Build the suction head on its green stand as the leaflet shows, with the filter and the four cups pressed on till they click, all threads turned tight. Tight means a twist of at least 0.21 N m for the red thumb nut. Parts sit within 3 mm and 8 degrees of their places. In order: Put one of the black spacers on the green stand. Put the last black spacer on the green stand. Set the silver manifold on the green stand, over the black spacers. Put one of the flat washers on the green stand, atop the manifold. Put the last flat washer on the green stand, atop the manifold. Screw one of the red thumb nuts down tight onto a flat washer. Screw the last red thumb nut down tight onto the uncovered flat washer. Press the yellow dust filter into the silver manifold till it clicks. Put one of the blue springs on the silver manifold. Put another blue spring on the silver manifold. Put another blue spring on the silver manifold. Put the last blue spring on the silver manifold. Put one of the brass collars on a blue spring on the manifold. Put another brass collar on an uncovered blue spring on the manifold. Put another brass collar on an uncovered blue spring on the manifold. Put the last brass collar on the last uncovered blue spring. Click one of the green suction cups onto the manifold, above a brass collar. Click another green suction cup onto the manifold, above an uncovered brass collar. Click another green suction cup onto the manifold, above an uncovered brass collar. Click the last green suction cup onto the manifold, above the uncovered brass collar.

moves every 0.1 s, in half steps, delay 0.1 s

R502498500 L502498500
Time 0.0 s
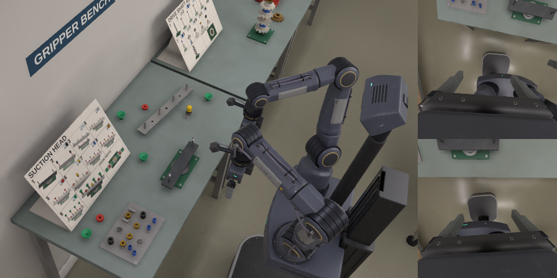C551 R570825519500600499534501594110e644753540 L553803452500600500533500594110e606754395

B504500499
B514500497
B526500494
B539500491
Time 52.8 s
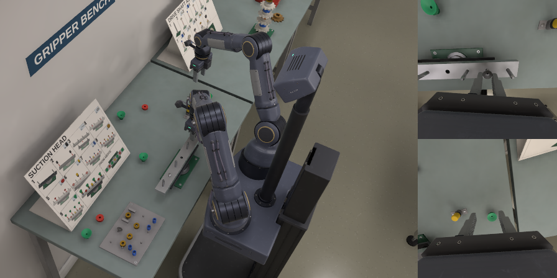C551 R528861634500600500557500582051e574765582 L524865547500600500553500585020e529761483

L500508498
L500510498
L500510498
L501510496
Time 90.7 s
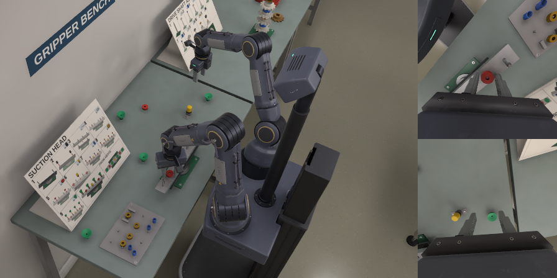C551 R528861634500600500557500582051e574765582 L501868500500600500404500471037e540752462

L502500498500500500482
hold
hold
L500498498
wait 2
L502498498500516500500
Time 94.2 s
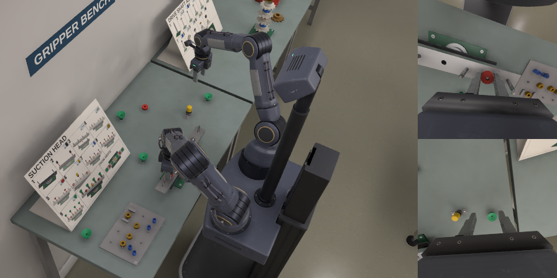C551 R528861634500600500557500582051e574765582 L501868500500600500468500405028e514761440

L500496498500550500500
hold
hold
L502496498500498500510
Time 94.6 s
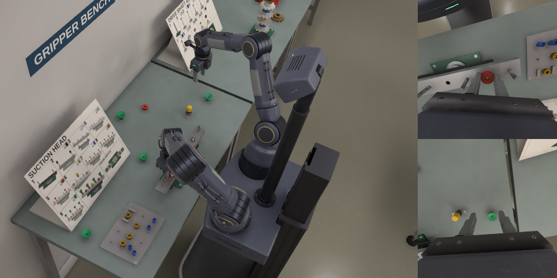C551 R528861634500600500557500582051e574765582 L501868500500600500431500427028e512762439

L502496498500498500508
hold
hold
hold
hold
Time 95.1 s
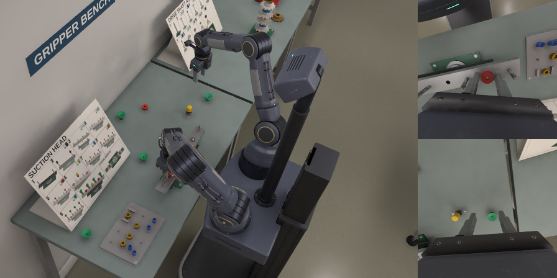C551 R528861634500600500557500582051e574765582 L501868500500600500432500427036e512762438

L500500500500498500500
L500500500500464500500
L502500498500420500500
L504498497500398500500
L504498497500394500500
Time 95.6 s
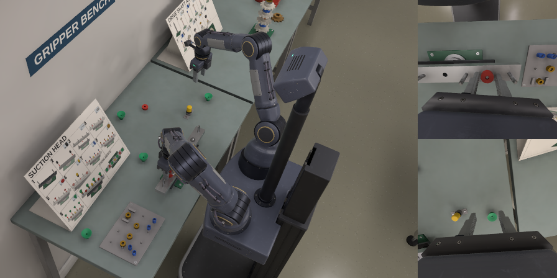C551 R527861634500600500557500582051e574765582 L501868500500600500456500410036e513761440

L502498498500394502500
L500498498500392502500
L502500498500394500500
L502500500500394500500
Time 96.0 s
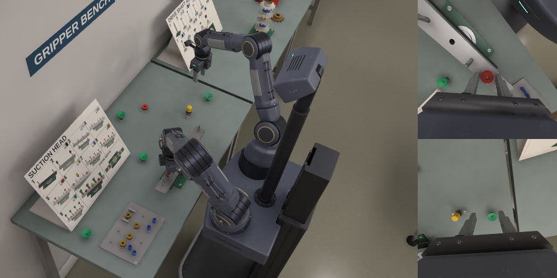C551 R528861634500600500557500582051e574765582 L501868500500600500536500407036e517759442

L502498500500392500500
L500498498500392500500
L502498498500392500500
L502500498500394500500
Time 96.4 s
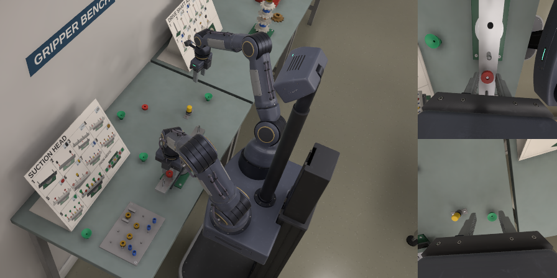C551 R528861634500600500557500582051e574765582 L501868500500600500593500464036e520757445

L502500498500392500500
L502498498500392500500
L502498500500394500500
L502500500500392500500
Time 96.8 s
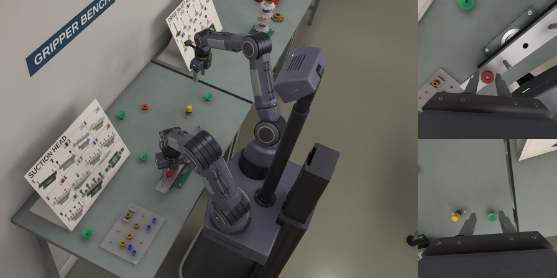C551 R527861634500600500557500582051e574765582 L501868500500600500586500552036e524755448

L500500498500392500500
L500498498500392500500
L502498498500392500500
L502500498500390500500
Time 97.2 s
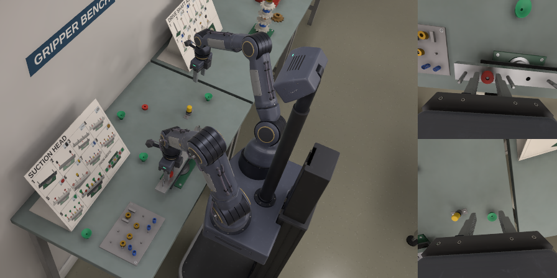C551 R527861634500600500557500582051e574765582 L501868500500600500520500598036e527754451

L502500498500394500500
L502498498500394500500
L502498498500392502500
L502500498500394502500
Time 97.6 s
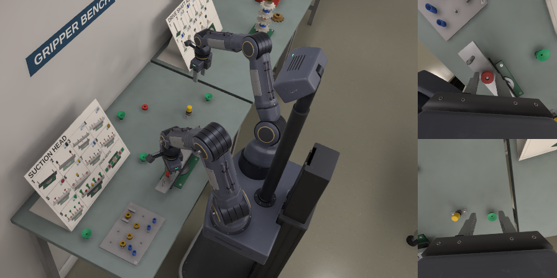C551 R527861634500600500557500582051e574765582 L501868500501600500450500587036e530753454

L502500500500392500500
L502498500500392500500
L502498498500392500500
L502498498500396500500
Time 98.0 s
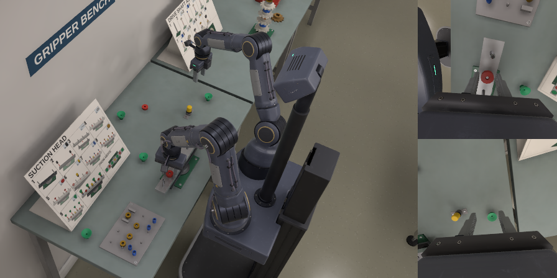C551 R527861634500600500557500582051e574765582 L501868500500600500403500522036e535752458

L500500498500432500500
L500500498500474500500
hold
hold
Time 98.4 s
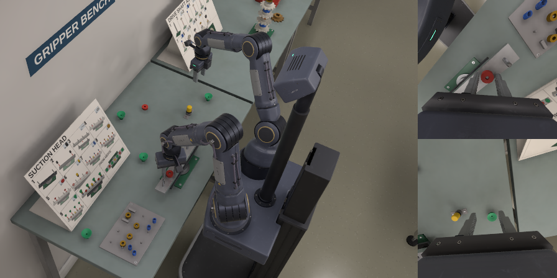C551 R528861634500600500557500582051e574765582 L501868500500600500404500471036e538752462

L502498498500502502482
hold
L502500498500500500500
L502500498
